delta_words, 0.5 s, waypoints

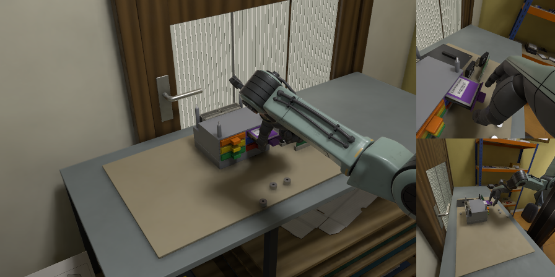R 144 556 862, -17 94 30, 86 0 51, 41, tips 19 15 149, 19 98 150, 8 53 90, -13 48 80. Base. Camera 654, -3 53 85, 100 6 0

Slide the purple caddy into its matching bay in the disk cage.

R left 6 up 1 away 9 close 9t500506500i500491500m500500501r500500501 B500500500
